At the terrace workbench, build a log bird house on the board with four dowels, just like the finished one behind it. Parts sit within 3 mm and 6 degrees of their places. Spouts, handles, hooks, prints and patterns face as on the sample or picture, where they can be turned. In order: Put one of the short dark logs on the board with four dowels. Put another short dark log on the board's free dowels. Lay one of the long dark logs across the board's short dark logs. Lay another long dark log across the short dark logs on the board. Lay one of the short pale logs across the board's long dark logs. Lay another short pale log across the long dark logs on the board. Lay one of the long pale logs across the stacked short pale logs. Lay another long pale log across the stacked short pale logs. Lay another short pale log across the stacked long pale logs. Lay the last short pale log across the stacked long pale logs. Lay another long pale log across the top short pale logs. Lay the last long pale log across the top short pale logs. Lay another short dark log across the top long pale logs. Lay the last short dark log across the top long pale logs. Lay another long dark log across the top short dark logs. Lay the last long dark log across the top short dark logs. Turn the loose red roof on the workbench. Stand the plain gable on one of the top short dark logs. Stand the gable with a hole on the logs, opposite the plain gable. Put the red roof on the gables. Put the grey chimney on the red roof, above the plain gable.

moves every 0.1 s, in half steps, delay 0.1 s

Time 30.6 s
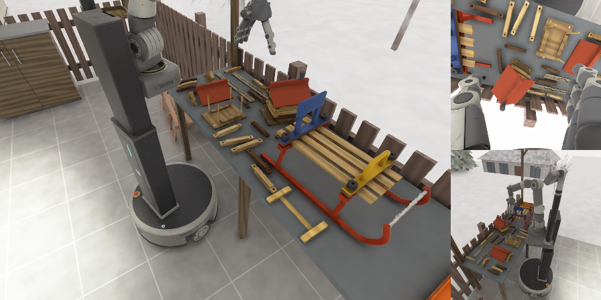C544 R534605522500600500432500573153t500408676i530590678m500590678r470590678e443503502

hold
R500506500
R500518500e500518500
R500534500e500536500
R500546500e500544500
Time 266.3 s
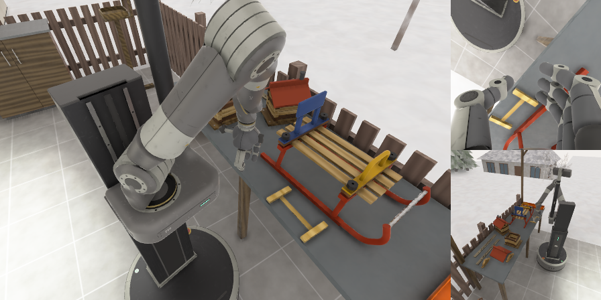C544 R518679414500600500542500591043t500466676i530531678m500532678r470532678e507538348

B500500446
B501500458
B501500472
B500500486
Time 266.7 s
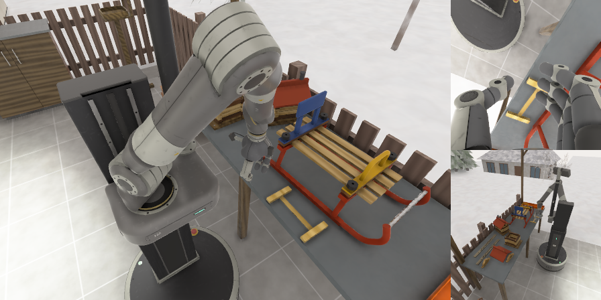C544 R525679401500600500556500583043t500466676i530531678m500532678r470532678e504538336

R498500502 B498500496
B493500501
B487500501
B480500501
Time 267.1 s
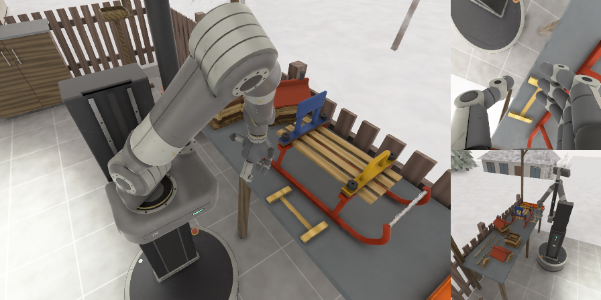C544 R524679401500600500557500582043t500466676i530531678m500532678r470532678e502538336

B474500502
B468500502
B463500502
B457500501
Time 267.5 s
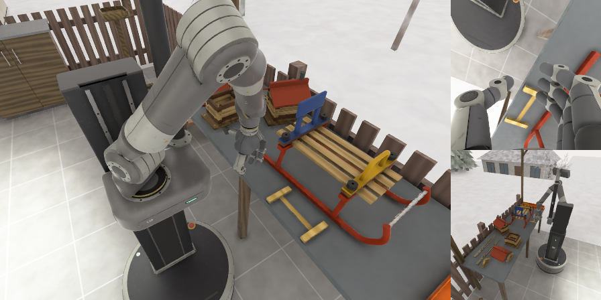C544 R518679412500600500557500582043t500466676i530531678m500532678r470532678e497538345

B452500501
B447500500
B443500500
B440500500
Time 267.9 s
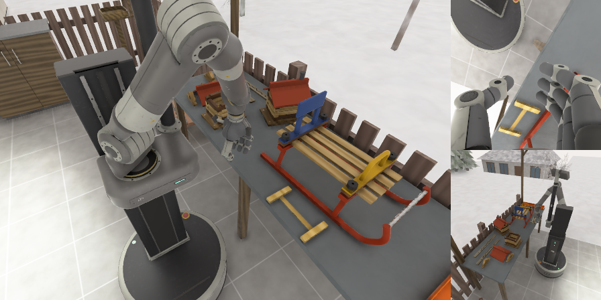C544 R506679431500600500557500582043t500466676i530531678m500532678r470532678e486538363

B437500500
B434500500
B431500500
B429500500
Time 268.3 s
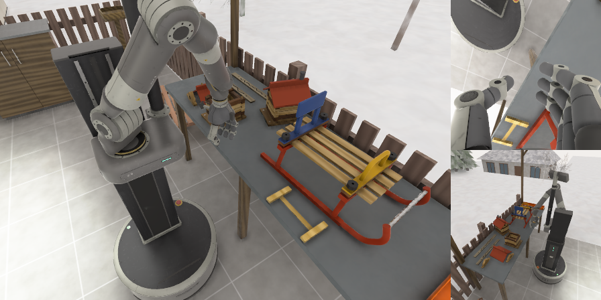C544 R492679455500600500557500582043t500466676i530531678m500532678r470532678e472538387

B428500500
B428500500
B429500500
B429500500
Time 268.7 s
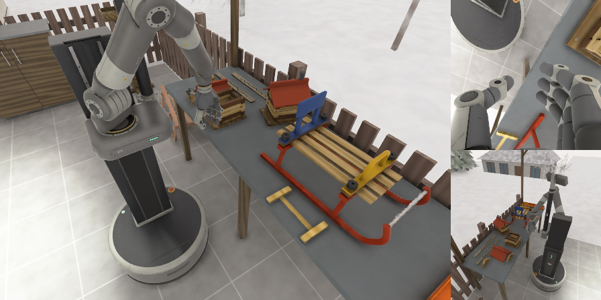C544 R475679482500600500557500582043t500466676i530531678m500532678r470532678e455538414

B430500499
B431500499
B434500500
B437500500
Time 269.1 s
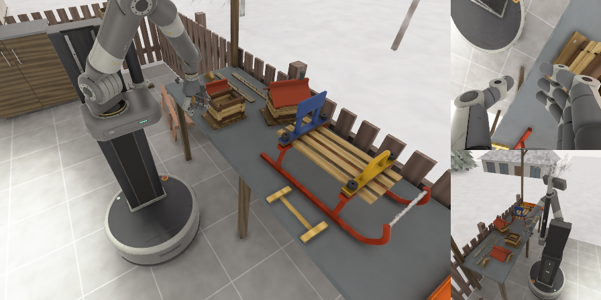C544 R459679509500600500557500582043t500466676i530531678m500532678r470532678e439538441

B440500500
B443500500
B447500500
B453500500
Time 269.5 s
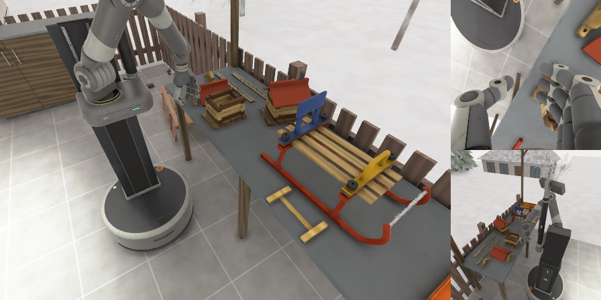C544 R446679531500600500557500582043t500466676i530531678m500532678r470532678e425538464

B458500500
B463500500
B468500500
B474500500
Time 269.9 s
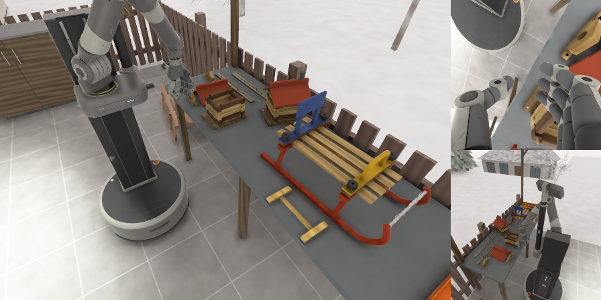C544 R437679547500600500557500582043t500466676i530531678m500532678r470532678e415538480

B481500500
B487500499
B493500499
B498500503
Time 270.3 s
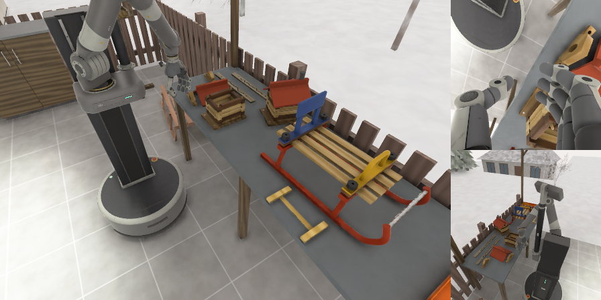C544 R433679553500600500557500582043t500466676i530531678m500532678r470532678e411538488

B500500513
B500500527
R499500504 B500500541
B500500553
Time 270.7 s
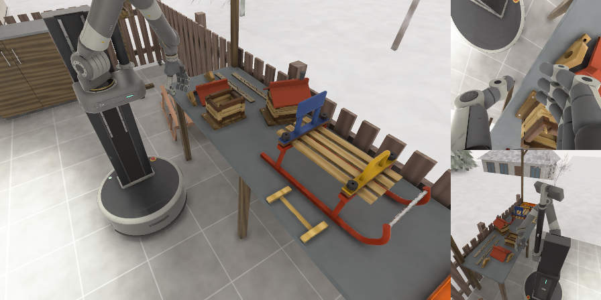C544 R431679558500600500552500585043t500466676i530531678m500532678r470532678e412538491

B500500562
B500500568
R498498502 B500500571
B500500572
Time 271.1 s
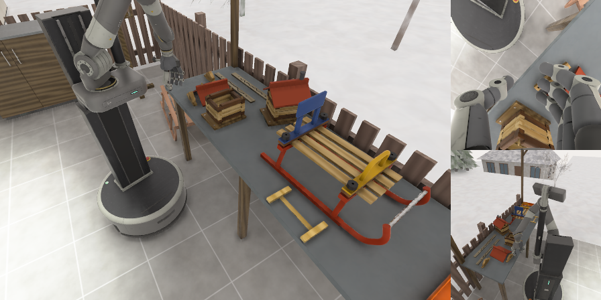C544 R421679574500600500535500594043t500466676i530531678m500532678r470532678e416538504

B500500569
B500500563
B500500554
R500500498 B500500543
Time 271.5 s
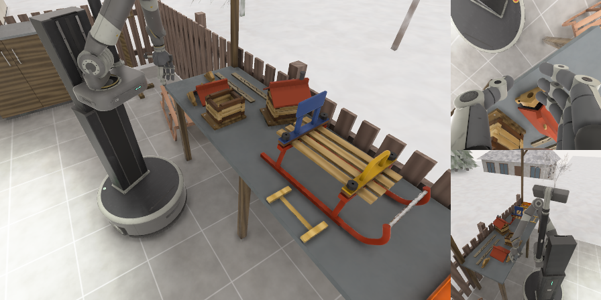C544 R408679589500600500515500599043t500466676i530531678m500532678r470532678e417538519

B500500531
R502500498 B500500517
R502500498
hold
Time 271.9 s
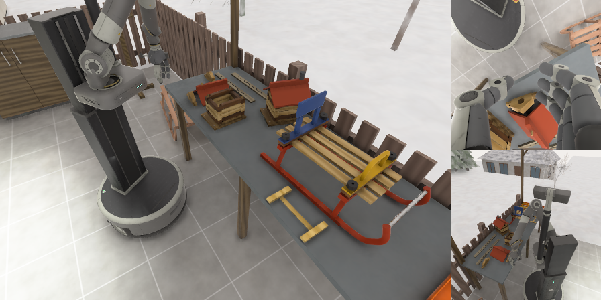C544 R402679593500600500507500600043t500466676i530531678m500532678r470532678e417538526

hold
hold
R510500501500498500500
R522498503500496500500
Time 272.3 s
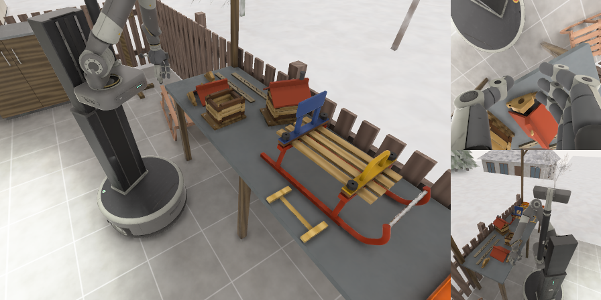C544 R403679593500600500507500600043t500466676i530531678m500532678r470532678e417538526

R540498506500492500500
R557498510500488500500
R579498511500486500500
R595496515500482500500
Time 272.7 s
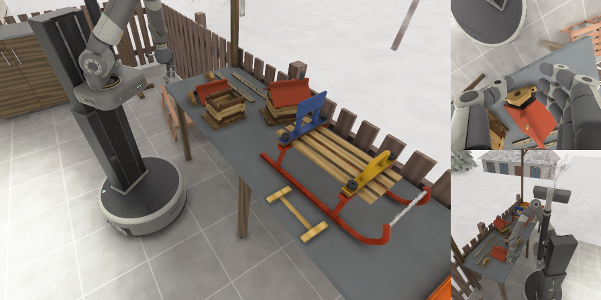C544 R413678595500600500499500600043t500466676i530531678m500532678r470532678e420540524

R601494516500480500500
R603496516500480498500
R605496517500480498500
R605496517500480498500e535538493
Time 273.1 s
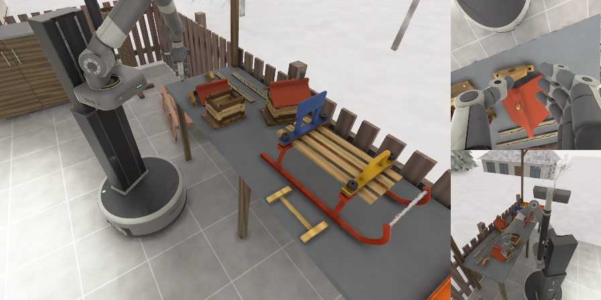C544 R436677598499600500485500599043t500466676i530531678m500532678r470532678e428547520

R605496517500480498500
R603496516500480498500
R599494516500480498500
R595496513500482498500
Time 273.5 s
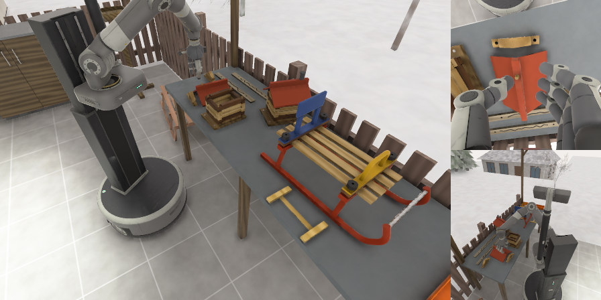C544 R459677602499600500470500595043t500466676i530531678m500532678r470532678e435556520

R579496511500484498500
R561498511500488498500
R539498508500492498500
R524498503
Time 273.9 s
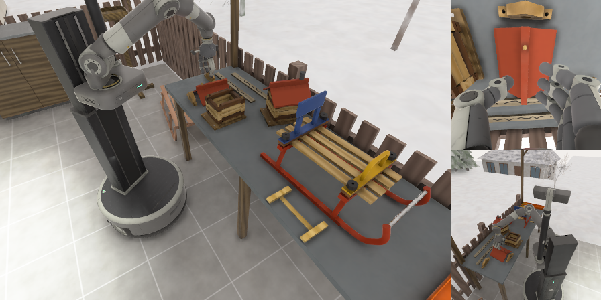C544 R475676604499600500459500591043t500466676i530531678m500532678r470532678e440562522

R512498502500498498500
hold
hold
hold
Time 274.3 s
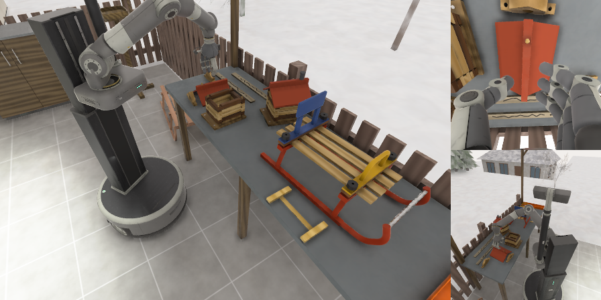C544 R477676605500600500458500591043t500466676i530531678m500532678r470532678e441564523

R500510498t500505500i500495500m500495500r500496500
R500522498t500504499i500498499m500498499r500498499
R500544500t500513496i500493498m500494498r500494498e516526502
R498560500t500503500i500498500m500498500r500499500e522536505
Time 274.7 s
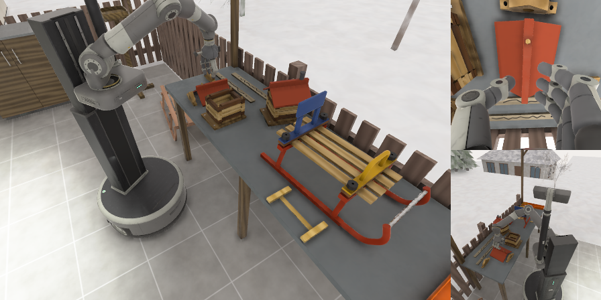C544 R477679605500600500458500591037t500469676i530528678m500529678r470529678e441565524

R498564500500498500500t500510497i500494499m500494499r500495499
R498558502t500497502i500501501m500500501r500499501
R500542500t500504500i500498500m500498500r500498500
R500524500t500495502i500502501m500502501r500501501
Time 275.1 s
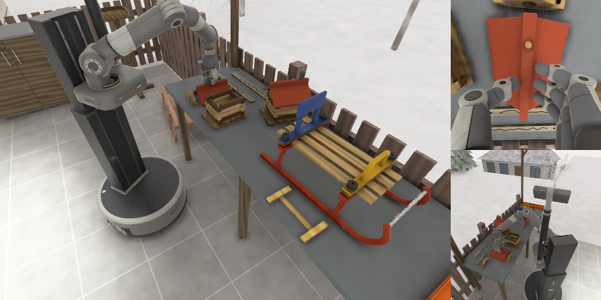C544 R477693605500600500457500590027t500475674i530525677m500525677r470526677e445572526

R500510498
hold
R500500498
hold
